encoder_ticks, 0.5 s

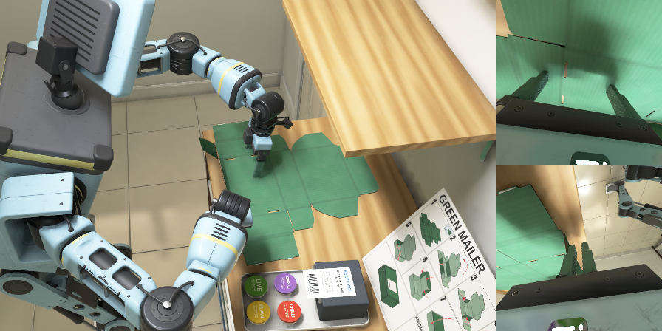R joints 110 55 -93 118 -82 65 -31, 431 -162 50, -2 41 -91, -100 -2 1, 11. L joints 112 18 -98 70 -81 88 -128, 552 102 16, -18 0 -98, 0 -100 0, 110. Torso joints 429. Base. Camera 325 -985 1188, 13 67 -73, 98 -18 1
3303,2674,989,3392,1111,2783,1699,11,3321,2249,939,2844,1128,3050,587,110,429,0,0,2048

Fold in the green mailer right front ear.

3298,2572,999,3312,1102,2785,1723,72,3309,2243,932,2836,1126,3047,578,110,428,0,0,2048
